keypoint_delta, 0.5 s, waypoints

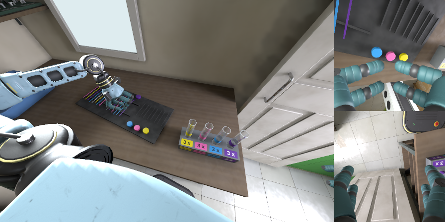R 467 314 5, 0 100 0, -90 0 44, 112, tips 19 -66 131, 19 66 131, -19 66 131, -19 -66 131. L -203 430 335, 30 94 -17, 95 -31 -3, 13, tips 19 15 109, 19 -15 109, -19 -15 109, -19 14 109. Base. Head 26 53. Camera 565, 0 80 59, 100 0 0

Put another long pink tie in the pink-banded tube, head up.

R500500500499499500499499500 L341568551455521540448506567t500500500i500500500m500500500r500500500 B500500500
